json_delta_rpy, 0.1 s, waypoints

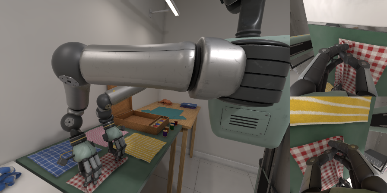R 501 39 29, -48 0 -88, -88 -3 48, 0, tips 0 -12 141, 23 -16 138, 0 2 147, -23 -9 142. L 489 220 30, -48 0 -87, 87 1 -48, 0, tips 0 11 141, 23 15 138, 0 -4 148, -23 9 142. Base. Camera 114 557 437, 45 -88 -16, -88 -47 5

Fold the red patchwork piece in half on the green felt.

{"right": {"position": {"x": 5.5, "y": -1.6, "z": -0.5}, "rotation": {"roll": -0.3, "pitch": -0.2, "yaw": -0.3}, "thumb": {"thumb_x": 0.0, "thumb_y": 20.5, "thumb_z": -11.8}, "index": {"index_x": 0.0, "index_y": 0.9, "index_z": -0.1}, "middle": {"middle_x": 0.0, "middle_y": -19.3, "middle_z": -9.9}, "ring": {"ring_x": 0.0, "ring_y": -7.6, "ring_z": -4.7}}, "left": {"position": {"x": 4.0, "y": 2.3, "z": -2.4}, "rotation": {"roll": 0.4, "pitch": 0.0, "yaw": 0.3}, "thumb": {"thumb_x": 0.0, "thumb_y": -22.0, "thumb_z": -13.0}, "index": {"index_x": 0.0, "index_y": 0.1, "index_z": 0.0}, "middle": {"middle_x": 0.0, "middle_y": 21.4, "middle_z": -11.2}, "ring": {"ring_x": 0.0, "ring_y": 6.3, "ring_z": -5.7}}, "base": {"forward": 0.4, "left": 0.5, "turn_left": 0.0}}
